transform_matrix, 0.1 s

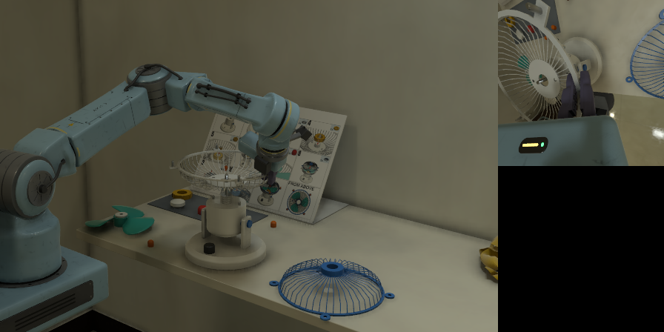R 547 -235 210, 42 34 -84, 8 -94 -35, 6. Camera -748 -1129 735, 77 56 -30, 60 -80 2
matrix: 0.905 0.076 0.420 0.547 -0.082 -0.935 0.344 -0.235 0.418 -0.345 -0.840 0.210; gripper: 0.006

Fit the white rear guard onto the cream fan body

matrix: 0.905 0.076 0.420 0.547 -0.083 -0.934 0.347 -0.235 0.418 -0.349 -0.839 0.192; gripper: 0.000
